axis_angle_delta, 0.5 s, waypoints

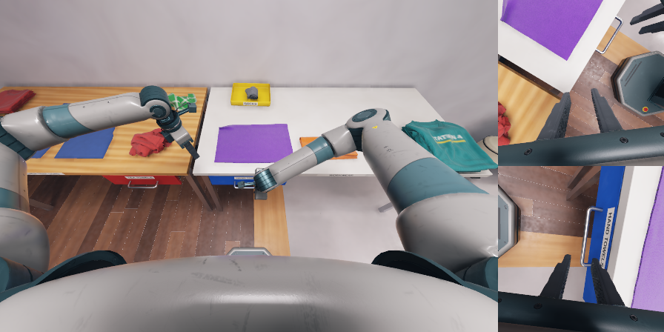R 483 -37 807, 34 8 -94, 94 -3 34, 39. L 545 234 1013, 9 -10 -99, -77 -64 0, 40. Base. Head 0 57. Camera 126 1 1566, 54 0 -84, 0 -100 0

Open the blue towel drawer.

right position: 2.8 1.9 -5.7; rotation: 0.03 -1.00 0.03 0.3; gripper: 3.4
left position: 0.0 0.0 0.0; rotation: -0.30 0.95 -0.04 0.1
base: 0.0 0.0 0.0
head: -0.1 0.0
